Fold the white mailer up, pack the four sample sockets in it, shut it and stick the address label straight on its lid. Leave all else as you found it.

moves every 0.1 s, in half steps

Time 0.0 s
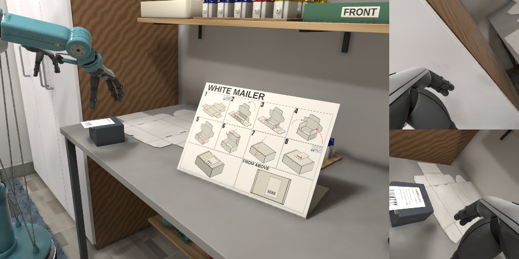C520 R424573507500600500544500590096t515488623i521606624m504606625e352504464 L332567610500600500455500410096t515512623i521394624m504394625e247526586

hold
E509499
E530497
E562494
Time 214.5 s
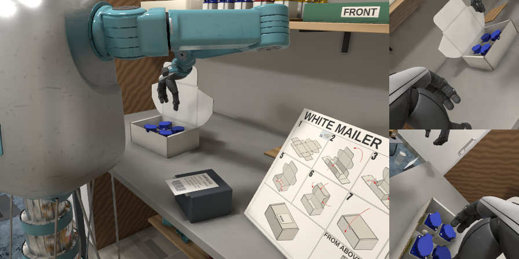C520 R477575511503599512445492583067t515506624i521587625m504587625e536512433 L377580548516599507410517460035t515478624i521428625m504428625e287510509

B502530426
B503531425
B503530427
B503527432
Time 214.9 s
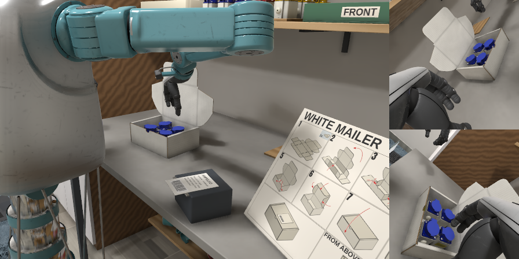C520 R481575498505599511465492593067t515506624i521587625m504587625e522512409 L392580557517599503403517481035t515478624i521428625m504428625e296510539

B502524439
B501521448
B501517459
B501512471
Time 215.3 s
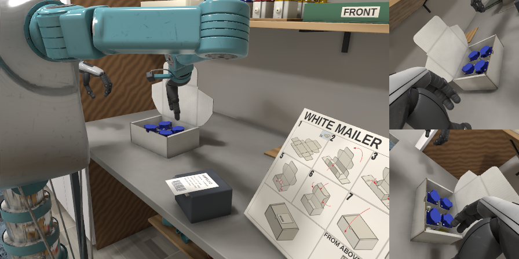C520 R483575488507599510481492598067t515506624i521587625m504587625e508512394 L405580561517599500402517497035t515478624i521428625m504428625e306510559

B500506485
hold
hold
hold
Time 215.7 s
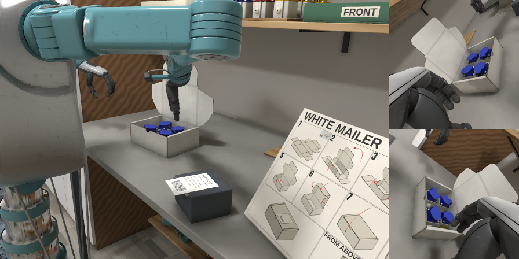C520 R483575487507599510484492598067t515506624i521587625m504587625e506512392 L407580561517599500401517500035t515478624i521428625m504428625e308510562

hold
E502500
E518502
E548504
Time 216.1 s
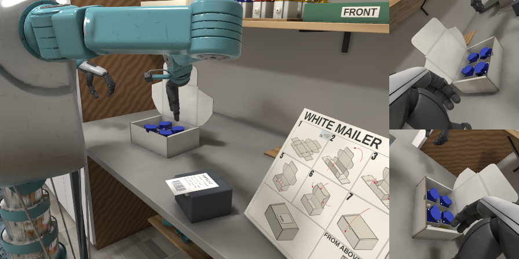C520 R483575487507599510484492598067t515506624i521587625m504587625e506512392 L407580561517599500401517500035t515478624i521428625m504428625e308510562

E582507
E606508
E612509
E598508
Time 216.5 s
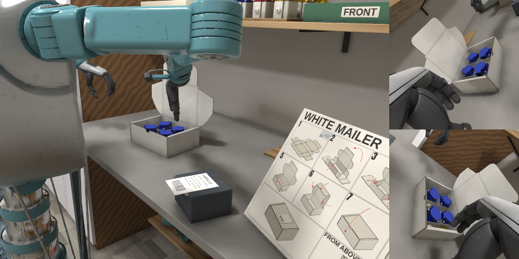C520 R483575487507599510484492598067t515506624i521587625m504587625e506512392 L407580561517599500401517500035t515478624i521428625m504428625e308510562

E567505
hold
hold
hold
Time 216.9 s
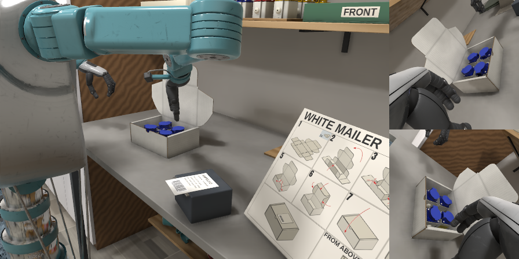C520 R483575487507599510484492598067t515506624i521587625m504587625e506512392 L407580561517599500401517500035t515478624i521428625m504428625e308510562

hold
hold
hold
R516496510504512510500t500501500i500499500m500499500 L524480493501492499500
R530492521507524518500t500505500i500495500m500496500e499504499 L548458486501484496500e527498515
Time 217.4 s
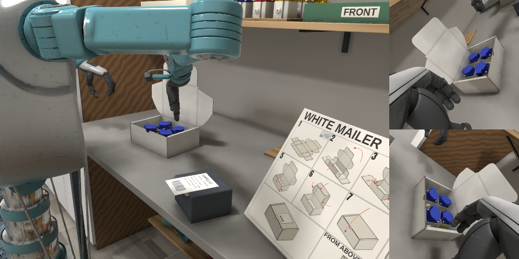C520 R484575488505599510487490599066t515506624i521587625m504587625e506512391 L408579561517598501402518498035t515478624i521428625m504428625e309509562

R537490525509530523500e500504500 L562448483501480493500e535502518
R535490527510530524500t500501500i500499500m500499500e500504500 L561448484503480492500e541502521
R535490527510530524500t500511499i500494499m500496499 L561448484503480492500
R537490525509528523500t500501500i500499500m500499500 L559448483503478492500
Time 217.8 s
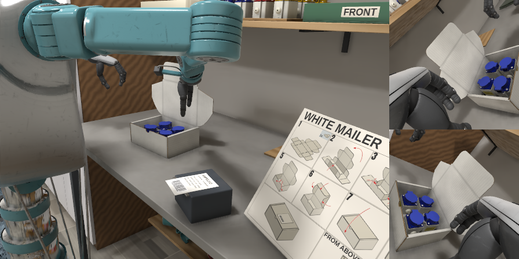C520 R491573493491598517510484598057t515511624i521582625m504583625e506513392 L421568557522597505404522485035t515478624i521428625m504428625e318508567

R535490524509528523500t500508500i500494500m500496500 L561450484503478492500
R535490524510530524500t500496500i500502500m500501500 L561450484500480492500
R535490524510530524500t500497500 L559448483501480493500
R535490524509530523500 L559448483503480492500
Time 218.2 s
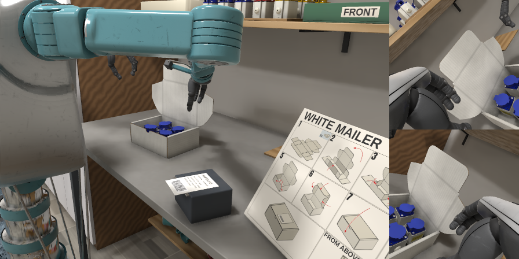C520 R498571499479594526533482592054t515513624i521581625m504582625e506515393 L434557554526596510409527470035t515478624i521428625m504428625e332504571

R535490524509530523500 L561448481503480492500e579466505
R534492525510530521500 L562450483501480493500e582460500
R535492524510530521500 L561450484503480494500
R535490524509530523500 L561450484504480493500
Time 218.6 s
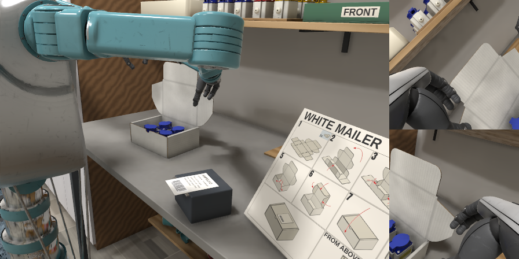C520 R505569504471588537555484582056t515512624i521582625m504582625e506517395 L447546551529595515415533458035t515478624i521428625m504428625e349497571

R535490524510528524500 L562454486501482493500
R534492525510528524500 L568460491501484493500
R534492525509530523500 L574476503501488496500
R533492524509530523500 L576494514503492497500e566496481
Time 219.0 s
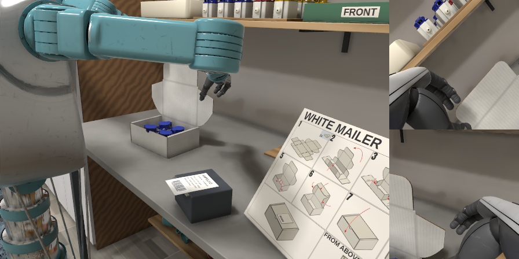C520 R512566510465580550573490567056t515512624i521582625m504582625e507519398 L461538550530593520422536449035t515478624i521428625m504428625e366493567

R533492524510530521500 L576508522e557502483
R531492523509528520500e503508517 L569512524
R520496514506518514500 L542510517
L516504507
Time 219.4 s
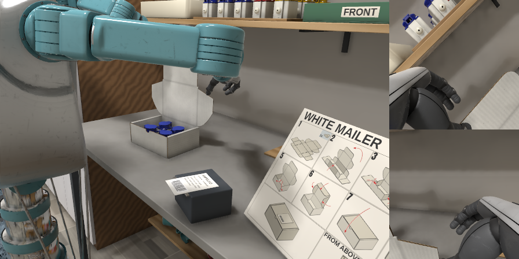C520 R518564515464571560585498552056t515512624i521582625m504582625e507521401 L475540554530593521423537448035t515478624i521428625m504428625e376493564

R500500500
hold
hold
hold
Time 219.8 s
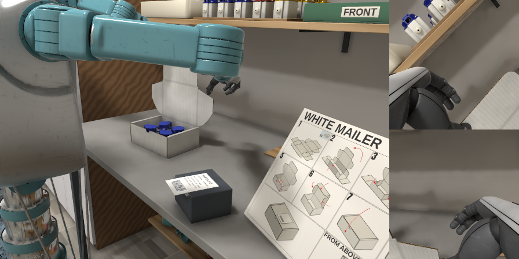C520 R518564515464571561585498552056t515512624i521582625m504582625e507521401 L475540554531593521423537448035t515478624i521428625m504428625e376494564

Rt500503500i500497500m500497500 L506518503t500498500i500501500m500502500
Rt500505500i500492500m500492500 L513536507t500496500i500503500m500505500
Rt500505500i500493500m500490500 L516546510
Rt500504500m500495500 L514542508t500497500i500503500m500504500
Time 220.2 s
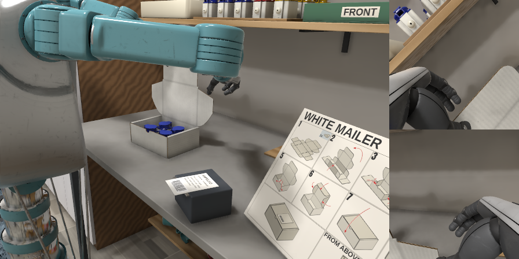C520 R518564515465571561585498552045t515516624i521576625m504575625e507521401 L477546555531593521423537448029t516475624i521430625m504432625e378498564

Rt500504500i500496500m500497500 L507526504t500497500i500503500
Rt500504500 L503510500i500503500
Rt500504500 Li500501500m500501500
Rt500509498i500495499m500497499 Lt501485496i499509498m501506498
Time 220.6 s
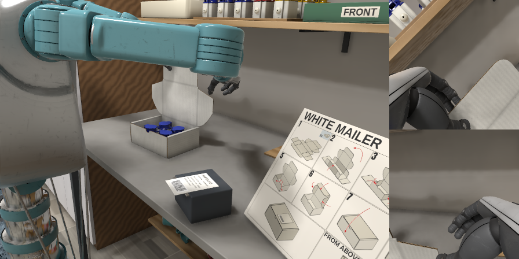C520 R518564515465571561585498552038t515520624i521572625m504573625e507521401 L478550556531593521423538448024t516473624i521433625m504435625e379500565

Rt500501500i501500500m500499500 Lt500499500i499500500m500501500
Rt500508499i500496500m500497500 Lt500496500i500502500m500502500
Rt500497501i500502501m500501501 Lt499503502i501500501m500502501
Lt499499501m500504501
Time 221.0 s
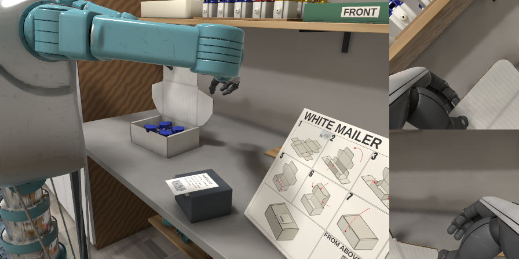C520 R518564515465571561585498552029t515526624i521569625m504570625e507521401 L478550556531593521423538448015t516467624i521437625m504438625e379500565

Lt499498501i500502501m500504501
Lt500496500i500503500m500505500
Lt500496500i500504500m500506499
Lt500495500i500505500m500506500
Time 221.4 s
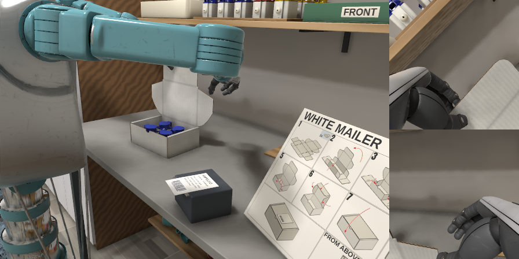C520 R518564515465571561585498552035t515522624i521572625m504572626e507521401 L478550556531593521423538448007t515464624i521440625m504444625e379500565

Lt500496500i500504500m500505500
Lt500496500i500505500m500504500
Lt500501500i500505500m500501500
Lt500496499i500502499m500502499
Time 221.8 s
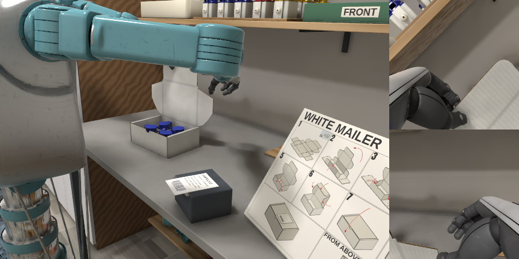C520 R518564515465571561585498552035t515522624i521572625m504572626e507521401 L478549556531593521423538448001t515462625i522444626m504448626e379500565

Lt501488496i499506497m500504498
Lt502481493i499509496m501506497
Lt502481493i499510496
Li499511495m501507496
Lt501483493m500508496
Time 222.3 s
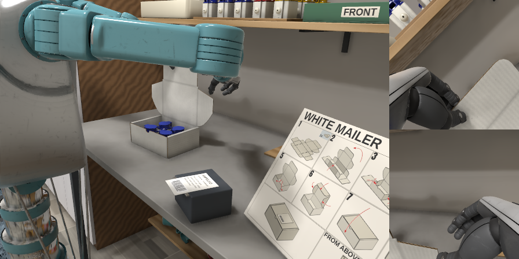C520 R518564515465571561585498552035t515522624i521572625m504572626e507521401 L478550556531593521423537448000t516459624i521445625m504448626e379500565

hold
Li499511496
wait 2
L494502494504500493500
L482506484513500482500
L474512477518500473500
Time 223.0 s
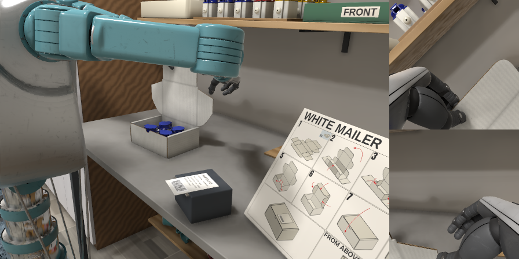C520 R518564515465571561585498552035t515522624i521572625m504572626e507521401 L476550554536590525426544450000t515459624i520445625m504448626e378502565

L473518476518500470500e490534510
L476524479518500470500
L480532480520500472500
L483540483520500472500
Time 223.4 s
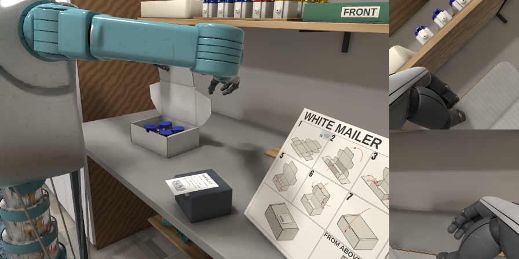C520 R517564515465571561585498552035t515522624i521572625m504572626e507521401 L472551550555575537438566458000t515458623i520443626m504447626e377509567

L486548486520500472500t501486495i500513495
L490556490520500472500t502486495e516564493
L493562493518500473500e518564487
L497558497518500473500e518566484
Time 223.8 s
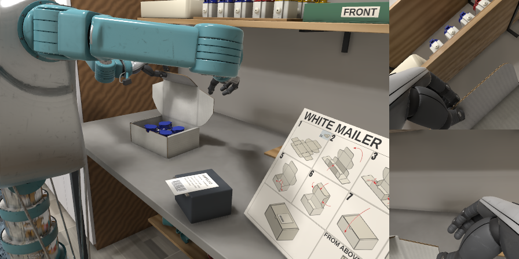C520 R517564515465571560585498552035t515522624i521572625m504572626e507521401 L470558548569556546454583469000t515457623i522444626m504445627e379522566

L497552497520500472500t502485493i499511495m501510495e513572482
L500550500520500472500e507578479
L501550501520500472500t502483493i499509497m500509496e503582475
L504552504520500472500e500584469
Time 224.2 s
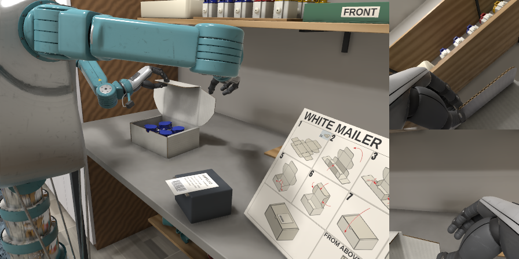C520 R517564515465571561585498552035t515522624i521572625m504572626e507521401 L470566548578532553473595482000t515459624i522445625m504445626e381537562

L506552506518500470500e500582463
L504544504514500477500e501564467
L501530501507502490500e500534483
hold
